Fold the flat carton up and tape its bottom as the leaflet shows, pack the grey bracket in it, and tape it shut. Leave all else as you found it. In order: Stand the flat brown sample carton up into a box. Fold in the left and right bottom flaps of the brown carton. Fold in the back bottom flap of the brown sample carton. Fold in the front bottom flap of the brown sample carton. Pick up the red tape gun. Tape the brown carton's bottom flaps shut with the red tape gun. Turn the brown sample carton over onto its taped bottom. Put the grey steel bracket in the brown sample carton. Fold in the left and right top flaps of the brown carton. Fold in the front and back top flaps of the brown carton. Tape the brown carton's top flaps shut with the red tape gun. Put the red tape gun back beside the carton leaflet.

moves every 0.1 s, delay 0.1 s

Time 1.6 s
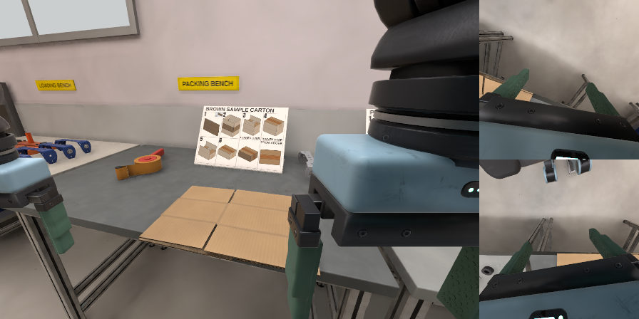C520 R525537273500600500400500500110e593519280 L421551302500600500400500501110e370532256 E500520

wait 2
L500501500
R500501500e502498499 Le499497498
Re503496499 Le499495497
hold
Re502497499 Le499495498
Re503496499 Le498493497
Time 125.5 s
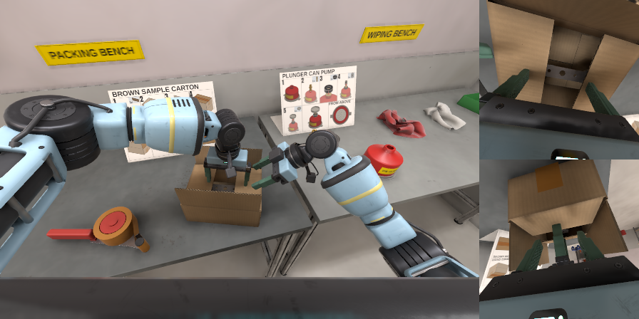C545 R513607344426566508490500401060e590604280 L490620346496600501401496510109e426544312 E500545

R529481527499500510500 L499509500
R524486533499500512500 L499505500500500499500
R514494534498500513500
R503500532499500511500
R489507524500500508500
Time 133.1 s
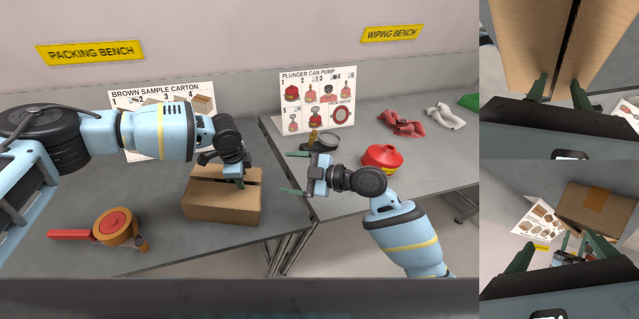C545 R536606347425542551477555420106e604613253 L503618346522597509510489599046e422548311 E500545

R527491503469519501500 L499505496495500501510
R527491502469519501500 L499489497
R525492501471517501500 L499473499499500501539
R515495501482511501500 L500467500e498480500
R505499500 L500467500e498480499
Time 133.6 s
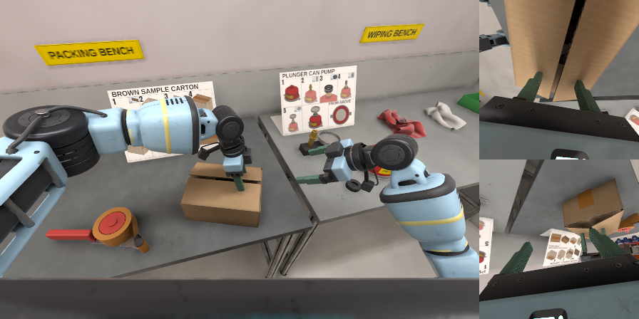C545 R550601348439567542447505416109e609604264 L503613344520598498511500599071e424547311 E500545

L500465500e497481499
R500499500 L500467500e498483498
L500482499500500500500
L500493500
hold
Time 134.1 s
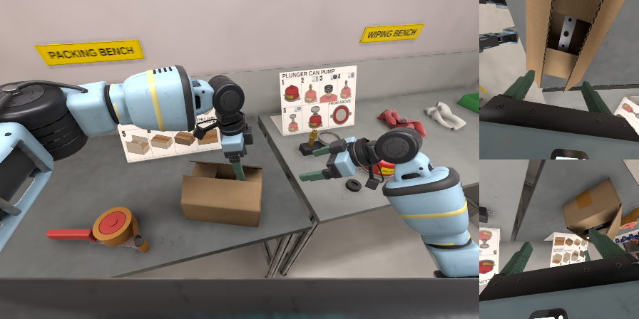C545 R552600348440569541444500417109e609603265 L503597345520598498510500599090e423538311 E500545

hold
L480497495497485497471
L459495489493471494500
L448494487491466493500e439499480
L449494487490467493500e442498476
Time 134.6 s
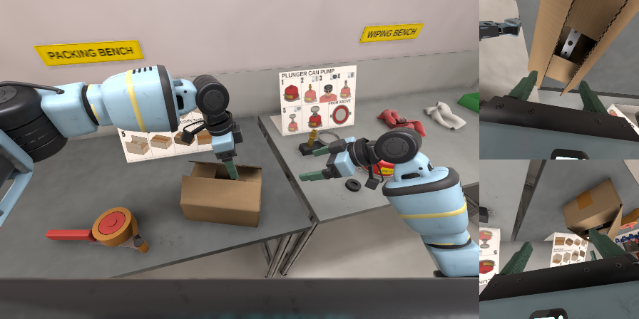C545 R551600348440569541444500417109e609603265 L494596342525597498489505599073e411538308 E500545

L451493488489467493500e446500472
R501501500 L452494488488467493500e449503468
L451493488487468493500e453503465
L450494487486469493500e457504463
L451494488485469493500e461504461
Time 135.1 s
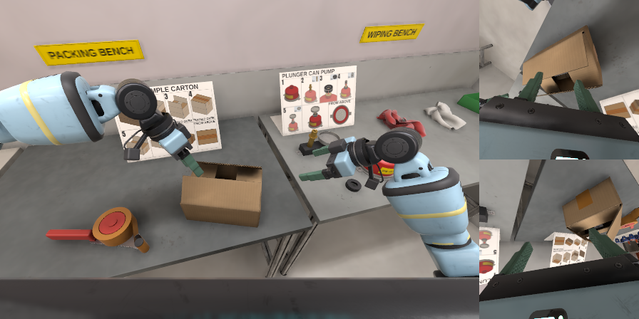C545 R552600348440569541444500417109e609603265 L466592336540592498435529571061e382539292 E500545

L452493488484469494500e466503459
L452493488483470494500e470503459
L451493488483471493500e473504458
L451495488482471493500e477505459
L451492488481471494500
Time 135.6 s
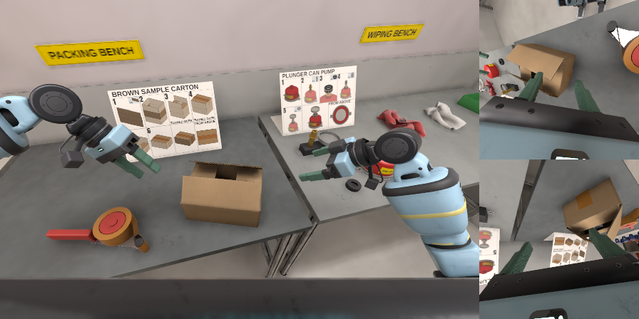C545 R552601348440569540444500417109e609603265 L439589329553585498416552512061e363541269 E500545

L451493488480472494500
L452493488480473493500
L452493488479473493500
L451493488478474493500
L451493489477475493500
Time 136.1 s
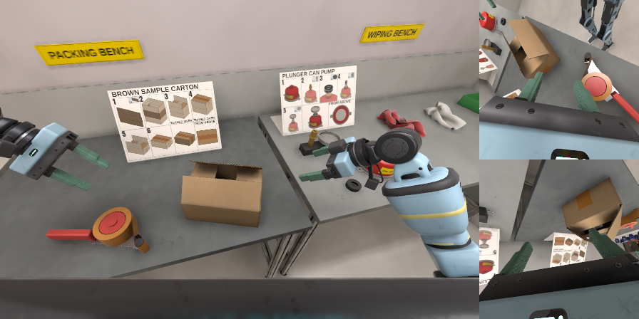C545 R552600348440569541444500417109e609603265 L412584323565576499434555448061e355543249 E500545

L451492489476475493500
L451493488475476494500
L452494488475477494500
L456498490477480494500
L461505491480483494500
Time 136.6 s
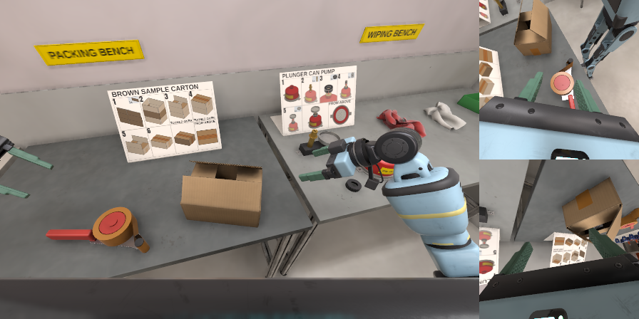C545 R552600348440569541444500417109e609603265 L385580316575566499476526407061e353544240 E500545

L470517493484487496500
L479527495489490498500
L489538497493495499500
L495546499497498499500
L499551500
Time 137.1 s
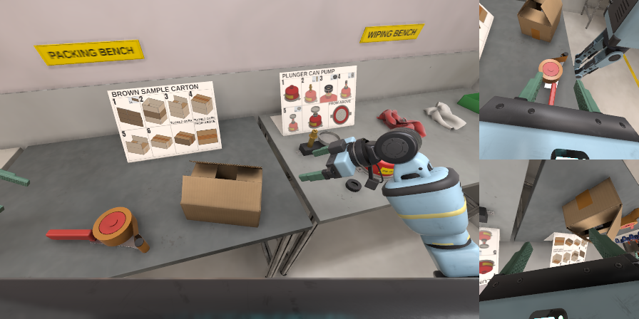C545 R552600348440569541444500417109e609603265 L370591313580560500499501400061e354546242 E500545

L500548499e503505513
L500530500
L499509501
hold
hold
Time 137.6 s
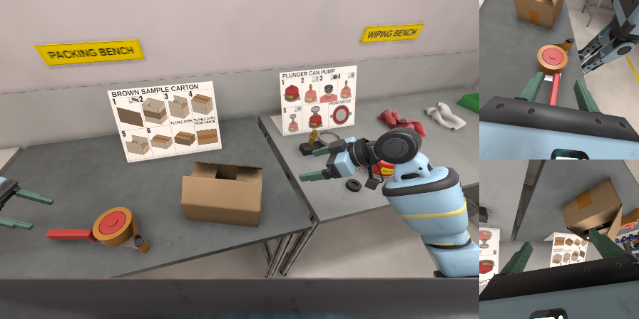C545 R552600348440569541444500417109e609603265 L369610313580560500500500400061e355549248 E500545

hold
hold
hold
L501500501
hold
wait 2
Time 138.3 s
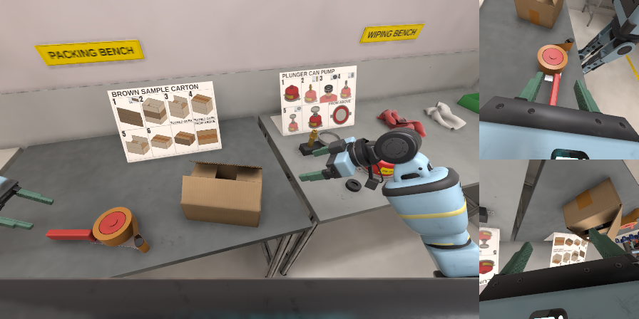C545 R552600348440569541444500417109e609603265 L369610313580560500500500400061e355549248 E500545

L501522499
L502543498500499500500
L504547498
L504540498
L505534499
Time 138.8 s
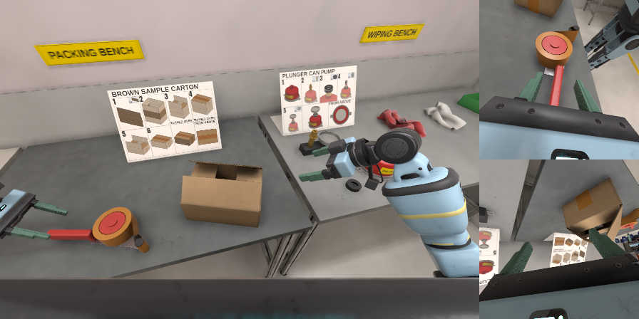C545 R552600348440569540444500417109e609603265 L371627312580560500501500400061e357553252 E500545

L506530499e505518506
L507528500e505519503
L507525499e505516504
L504514501
hold
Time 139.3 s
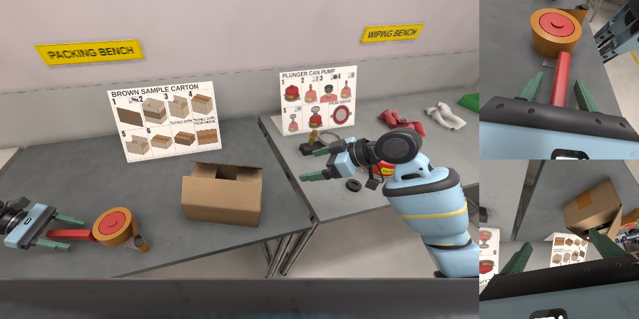C545 R552600348440569541444500417109e609603265 L374642312580560500501500400061e360563257 E500545

L500500500
L500500499500500500460
L500500500500500500460
L500500500500500500460
L500499500500500500460
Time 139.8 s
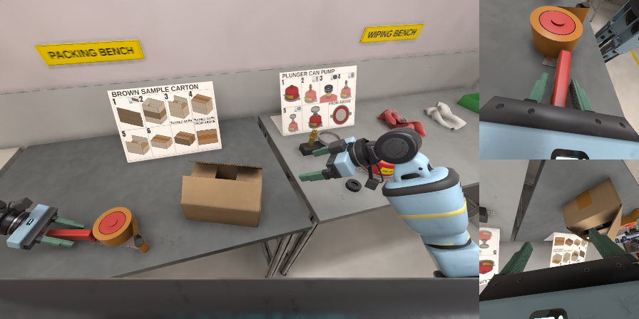C545 R552600348440569541444500417109e609603265 L374642312580560501501500400035e360564257 E500545

L500499500500500500472
hold
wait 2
L500478501
L501455501
L504443503503500499500
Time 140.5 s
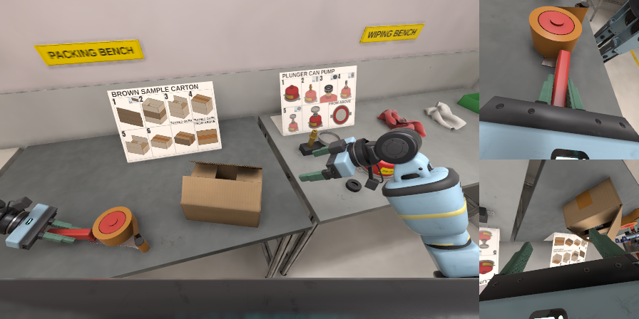C545 R552601348440569540444500417109e609603264 L374639312579561500500499400022e359561255 E500545

L507444504504501499500
L509446507505502499500
L511448509506503499500
L513449510507503499500
L515449512508503500500
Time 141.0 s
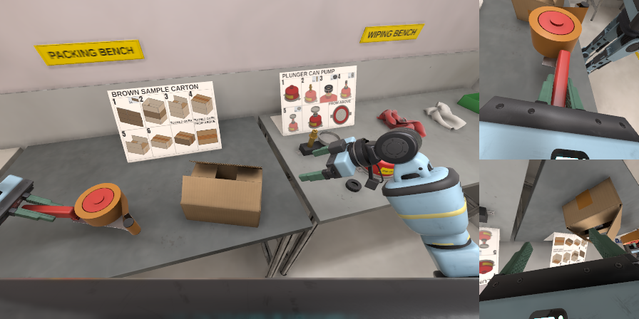C545 R552600348440569541444500417109e609603265 L378610315577563503497507400022e354550243 E500545

L518453514510504500500
L522459517512505499500
L527465521515506499500
L532470525518507500500
L537475529521508501500
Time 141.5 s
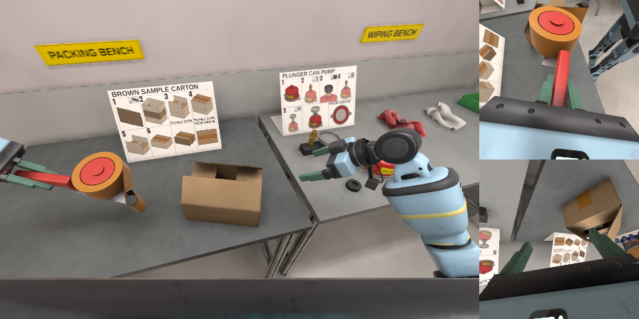C545 R552600348440569541444500417109e609603265 L389586323576565510489528405022e354546241 E500545

L540479530522509501500
L541481531523509501500
L541481532523509502500
L541481531522509503500
L541480531522509503500
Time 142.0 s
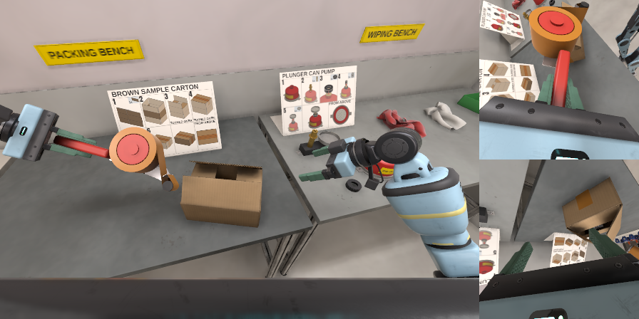C545 R552600348440569541444500417109e609603265 L410575340574563524471562427022e356546251 E500545

L540480531523509504500
L540480532523508505500e512497529
L541480532522508505500e514496530
L541480531522508506500e516497531
L540481531522508507500e518497532
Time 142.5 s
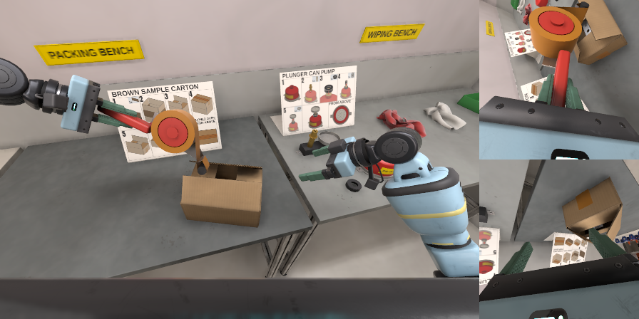C545 R552600348440569541444500417109e609603265 L433564357572558538453581464022e362545267 E500545

L540481531521507508500e521496532
L540480532521507508500e524494532
L537480529520507507500
L523489518512504504500
hold
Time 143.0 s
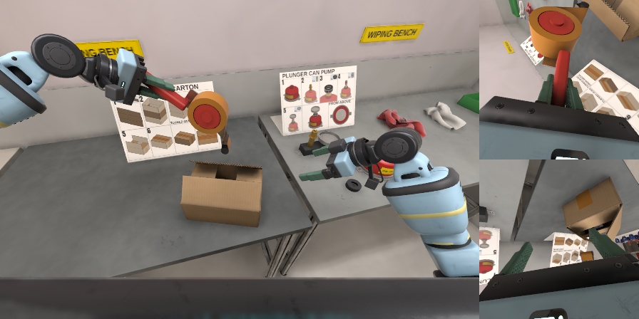C545 R552600348440569541444500417109e609603265 L455554374568553551436577504022e374542284 E500545

hold
hold
L500500500
L501500500500500498500
R489498500 L500499501
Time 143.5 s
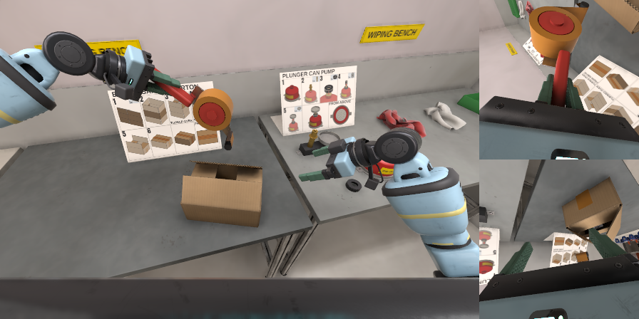C545 R552600348440569541444500417109e609603265 L457553375567552552436576508022e375542286 E500545

R467495500499501499500 L499497503
R451492500499502499500e472504523 L498497504
R447491501500502499500e467504524 L498497504
R449491501500502499500e467502524 L498497504
R450491500499502499500e466499524 L499496504500500498500
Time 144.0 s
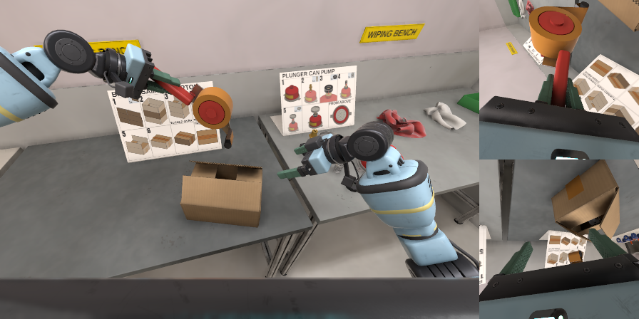C545 R533598349442571541442500418109e599605273 L456553377568552552436576508022e376542287 E500545

R449492500499501499500 L499497504
R448491500500501499500 L499497504
R449491500500502499500 L499498503
R449491501499502499500
R449491501499502499500
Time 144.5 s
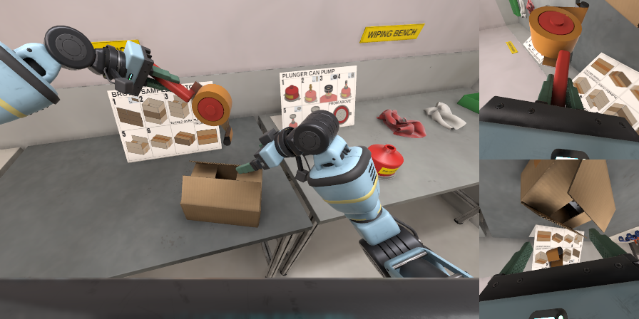C545 R505593349445572542440500420109e579603285 L456552379568551552436577508022e377542288 E500545

R449491500500502499500
R452494500 L511500496500500499500
R456500500500501500500 L530502491500500500500
R466511500499501500500 L544503487500500501500
R479525500500501500500 L548502485500500502500e516488513
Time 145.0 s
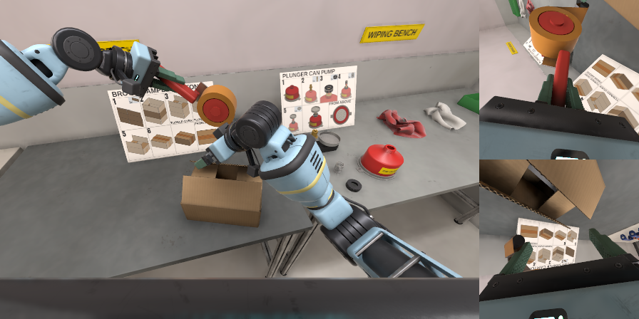C545 R478590349448574542437500422109e558597293 L462552378567552553435576508022e379541289 E500545

R489530500500501500500 L547502485500500502500e518487514
R496523499 L546503485500501502500e521490515
R499519499 L545505484500501503500e523491516
R500516500 L544504483501500505500
R501516499500503501487 L542506481501500507500
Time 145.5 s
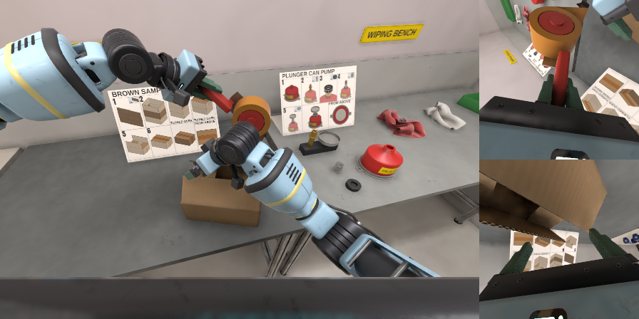C545 R471602350448574543436500423109e555601289 L487555370563556553430571508022e390535297 E500545

R501510500502508502500 L541506478501501510500
R501510500503512502483 L539508476501501513500
R501512500503514502500 L538510475502500515500e543479513
R501513500503515502491 L537510475502500515500
R501515500503516502500 L537509474502501516500
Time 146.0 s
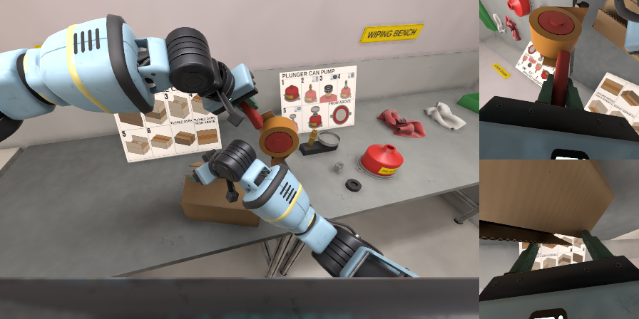C545 R471609350454571553425500434084e554607284 L510560358548568555415552510022e410526306 E500545

R501517500503514502497 L536509474502501516500
R500518499502511502500 L536509474502500516500
R500520499501507501500 L528507480501500512500e548486498
R500522499500504500500 L513502490501500505500e524491497
R500520499 L501499499e505498499
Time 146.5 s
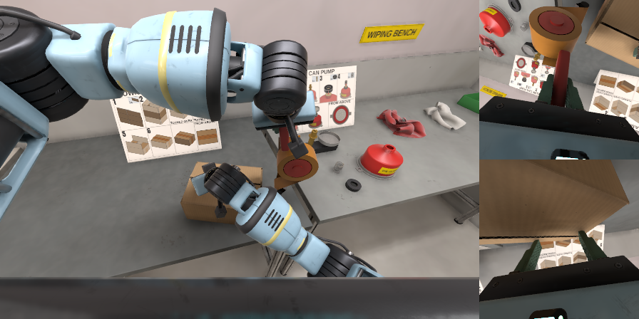C545 R472616350464566565412500452072e551612276 L528566345526578557404524512022e438517308 E500545

R499513500
hold
L500498501500500500500
hold
hold
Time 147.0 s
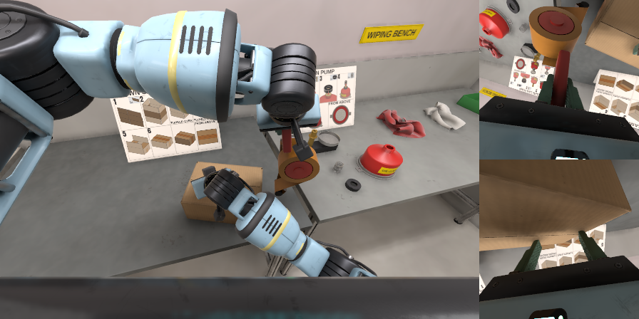C545 R471619350464564568411499454072e552613275 L529566344524578558403521511022e439517308 E500545

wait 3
L499497501
hold
L500498501
hold
L501501501500500501500
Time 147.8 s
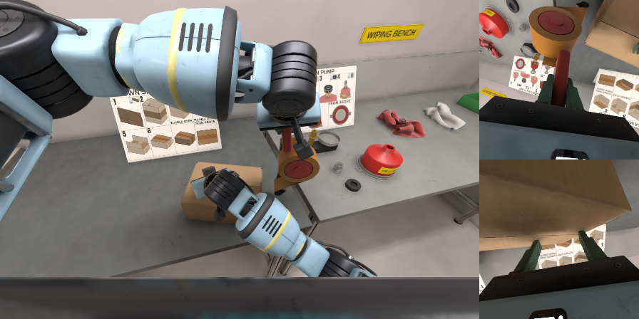C545 R471619350464564568411499454072e552613275 L529566344524578558403521511022e439517308 E500545

R502514500 L508514500501500507500
R502515500 L514526499502500512500
R502516500 L510526499501500511500
L500518501501500508500
L492512502501501505500
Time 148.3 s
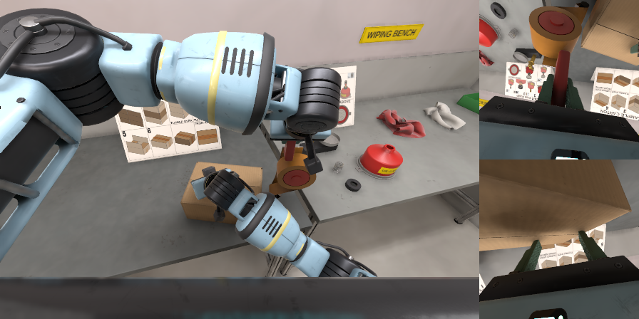C545 R471619350464564568411499454072e551613275 L533575344512580559401507511022e450519308 E500545

L487508502500501504500
L483503503
L480500503e485495501
R502516501 L483500503
hold
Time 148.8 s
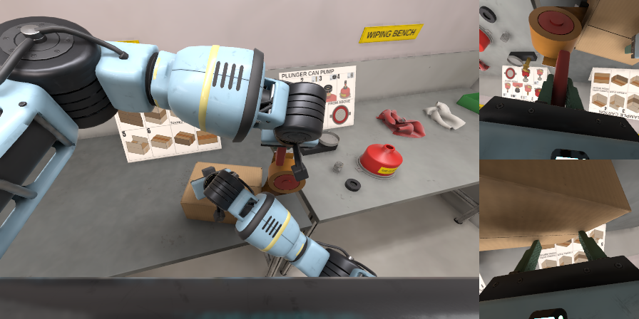C545 R471619350464564568411499453072e551614275 L528579344512580559401505513022e445520309 E500545

hold
hold
L493498503
L493496503
L493490502
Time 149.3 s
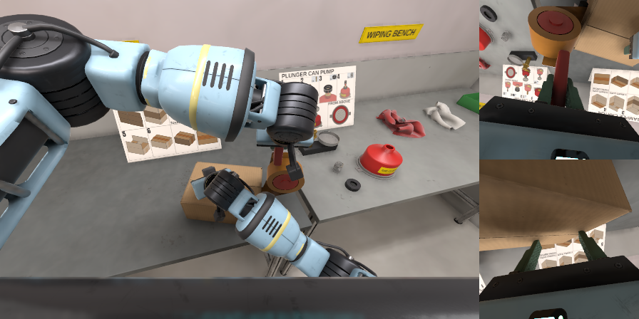C545 R471619350464564568411499454072e551613275 L527579345513580559401506513022e443520309 E500545

L494485502
L494483503
L494484503
L493483503
L494482503
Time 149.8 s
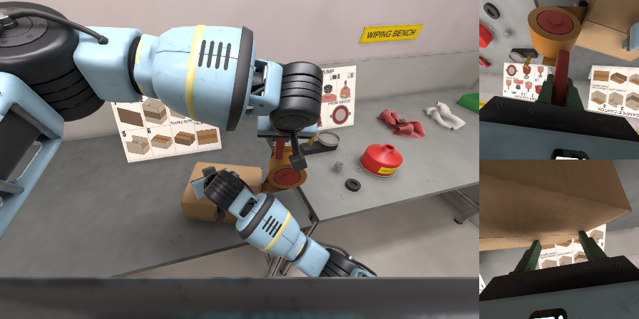C545 R471619350464564568411499454072e551613275 L527572345513580559401506513022e443517308 E500545

L498481502
L502479502
L498481502501499506500e510485493
L493485502
L488492502501500498500
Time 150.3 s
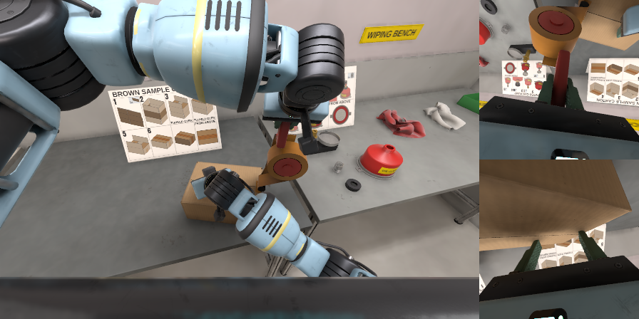C545 R471619350464564568411499454072e552613275 L527562345507580559401499512022e446512305 E500545

L487501502500500497500
L490509503
L494513502
L497510501
L499503501
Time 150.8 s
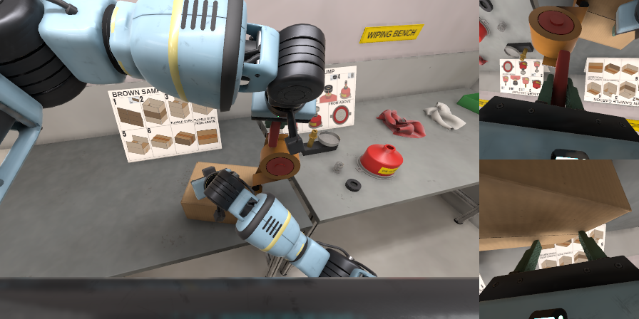C545 R471619350464564568411499454072e552613275 L522563345508580560401501512022e441512306 E500545

hold
hold
R504503498496501497494 L494503502499500499500
R506492494496503497460 L488502503499500498500
R510490484498506499461 L480502503499500496500
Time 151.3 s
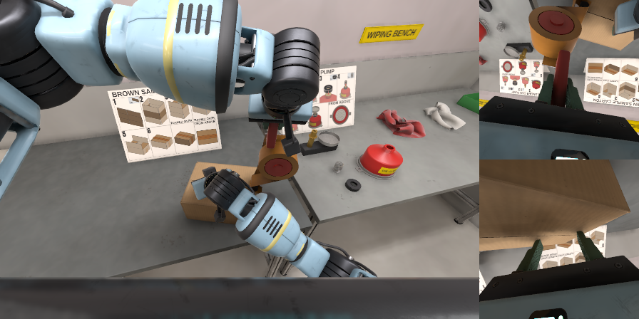C545 R472618349466566567411500455059e551613275 L520563345509580560401502512022e439512306 E500545

R514493470500508500500 L477502503499500495500e471501499
R518501463499509499500 L476503502499500495500e470502498
R517504466499509499500 L474503502499500495500e468504498
R511514482 L466504504499500494500e459508496
R504523499500502500500 L459506506498500492500e450512492
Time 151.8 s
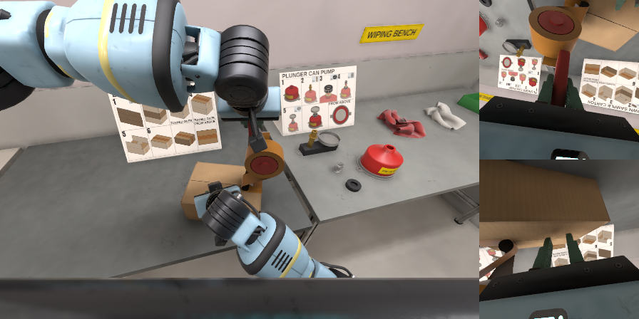C545 R480617333476567570405500468027e553619266 L507563346517579559401512512022e424513305 E500545

R500518504 L455507506498500492500
L454508506498500492500
L455509506498500492500
L454509507498499493500
L454509507498499494500e457516475
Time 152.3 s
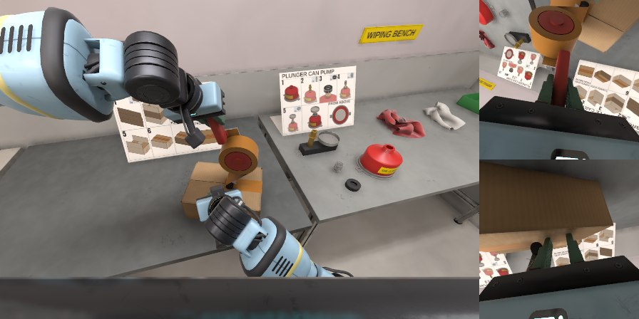C545 R480619335475564573405499469027e555620264 L484563350532575557406530512022e395521298 E500545

L453509507498500494500e459516471
L447513507498500491500e457522464
L441517508498500489500e456526457
L437520508498500488500e462526455
L436521508497500489500e470523457
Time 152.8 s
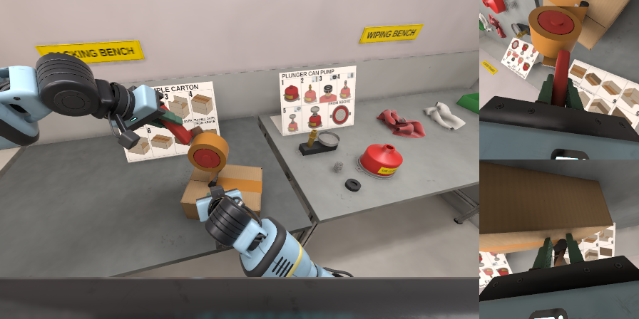C545 R480619335475564573405499469027e555620264 L456567353550567555416553511022e370533279 E500545

L437521509497500490500e478519461
L438520509498500490500
L443520508498499490500
L450521507498499489500
L462522506499499490500
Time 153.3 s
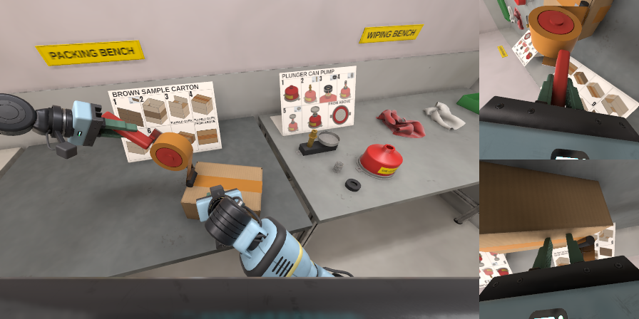C545 R480619335475564573405499469027e555620264 L424575357567552552435576508022e358545258 E500545

L474522505499499492500
L486517504499500492500
L493513503499500492500
L504510501499499494500
L513505500
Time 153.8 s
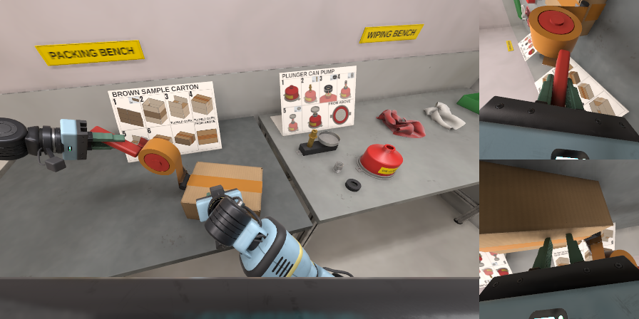C545 R480619335475564573405499469027e555620264 L414586358573544552445584506022e357550255 E500545

L514501499
L511499499499501494500
hold
hold
L508500500
L508502500
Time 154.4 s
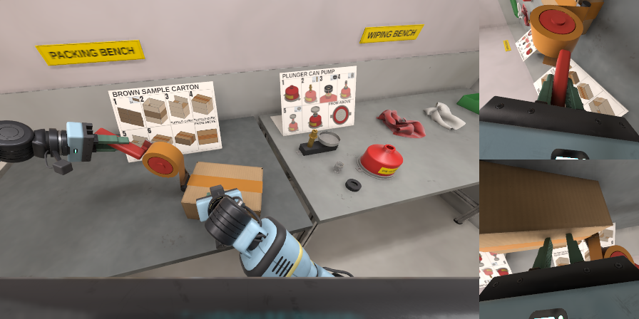C545 R480619335475564573405499469027e556620264 L416587358571546553443582507022e357550255 E500545

L508507500
L508511500
L509513499
L509513499
L509513499
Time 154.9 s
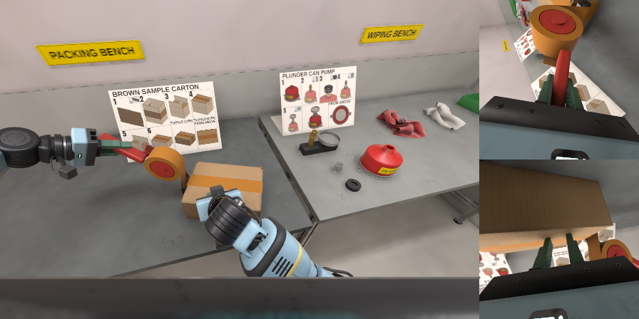C545 R480619335475564573405499469027e556620264 L416592358571546553442581507022e358552256 E500545

L509510500498501495500e502503506
L509497499499501503500
L509481499501501513500
L508475499502501519500
L509477499502500520500
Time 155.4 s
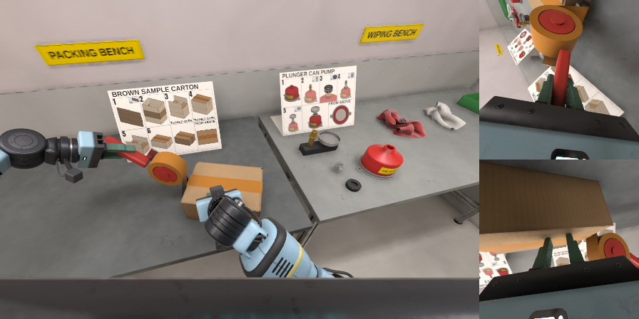C545 R480619334475564573405499469027e555620264 L418593357566553553434574508022e357549256 E500545

L513478497502500520500
L516478496502500521500
L512480494500501521500
L503481490497502519500e506483512
L490484485493502517500
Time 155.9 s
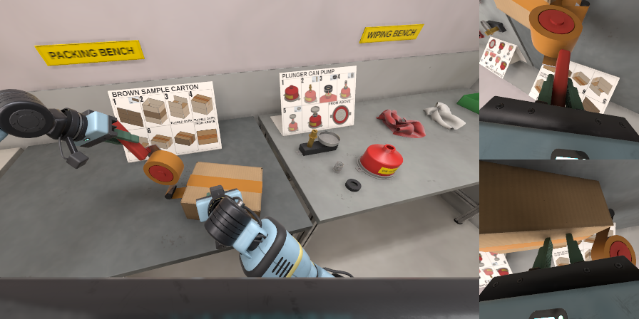C545 R480619335475564573405499469027e555620264 L425581354538575555408538511022e359541262 E500545

L479488481489503515500
L468490477486504512500
L459492474483503511500
L468495481487502507500
L487498493
